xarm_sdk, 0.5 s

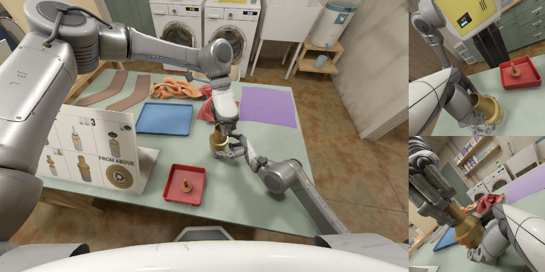R 465 -70 76, 25 92 -31, 97 -26 0, 56, tips 13 18 134, 25 89 138, 8 92 135, -11 46 61. L 468 -66 158, 0 0 -100, 96 30 0, 27, tips 14 -21 134, 16 -81 135, 7 -47 80, -11 -44 71. Camera 129 -4 592, 59 -2 -80, -3 -100 0
right.set_servo_cartesian([465.0, -70.0, 76.3, -179.8, -72.0, 74.8])
right.set_gripper_position(461)
right.move_thumb(13.3, 18.3, 133.7)
right.move_index(25.2, 89.5, 137.9)
right.move_middle(7.8, 92.0, 134.9)
right.move_ring(-11.2, 46.3, 60.5)
left.set_servo_cartesian([468.4, -66.3, 157.8, -179.9, -0.1, 107.2])
left.set_gripper_position(218)
left.move_thumb(13.7, -21.0, 134.2)
left.move_index(16.5, -80.5, 135.3)
left.move_middle(6.6, -47.2, 79.8)
left.move_ring(-11.0, -43.6, 70.8)

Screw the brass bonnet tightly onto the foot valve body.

right.set_servo_cartesian([465.0, -70.4, 77.0, -180.0, -72.1, 74.9])
right.set_gripper_position(340)
right.move_thumb(12.3, 62.0, 118.7)
right.move_index(24.4, 81.4, 137.6)
right.move_middle(6.6, 60.7, 125.9)
right.move_ring(-11.2, 45.8, 60.5)
left.set_servo_cartesian([468.2, -66.4, 157.8, -179.8, 0.0, 107.2])
left.set_gripper_position(173)
left.move_thumb(14.1, -22.6, 134.3)
left.move_index(16.6, -72.7, 135.3)
left.move_middle(6.6, -47.3, 80.0)
left.move_ring(-11.0, -43.6, 70.1)
